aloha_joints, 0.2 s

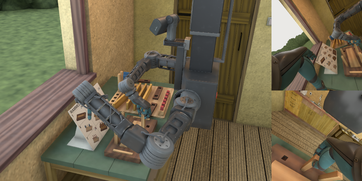R joints 86 29 -96 112 119 -89 -96, 303 -52 188, 2 -2 -100, -100 3 -2, 14, tips 15 30 124, 23 59 126, 6 60 124, -10 43 56. L joints 97 85 -75 107 128 -68 -37, 470 328 433, 13 -23 -97, -48 84 -26, 96, tips 15 12 123, 21 -106 124, 4 -106 125, -13 -107 122. Torso joints 397. Base. Camera -53 1332 1104, 25 -85 -46, -96 -28 0
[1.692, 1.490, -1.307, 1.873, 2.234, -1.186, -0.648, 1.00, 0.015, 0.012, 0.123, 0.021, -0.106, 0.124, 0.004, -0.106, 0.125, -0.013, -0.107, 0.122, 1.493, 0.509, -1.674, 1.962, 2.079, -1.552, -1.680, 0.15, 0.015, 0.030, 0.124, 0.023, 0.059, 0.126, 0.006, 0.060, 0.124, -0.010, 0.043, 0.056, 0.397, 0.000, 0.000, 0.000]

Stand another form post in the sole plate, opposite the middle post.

[1.692, 1.490, -1.307, 1.873, 2.234, -1.186, -0.648, 1.00, 0.015, 0.012, 0.123, 0.021, -0.106, 0.124, 0.004, -0.106, 0.125, -0.013, -0.107, 0.122, 1.468, 0.505, -1.689, 1.952, 2.049, -1.538, -1.693, 0.00, 0.018, 0.053, 0.116, 0.021, 0.046, 0.120, 0.006, 0.051, 0.121, -0.010, 0.043, 0.056, 0.397, 0.000, 0.000, 0.000]
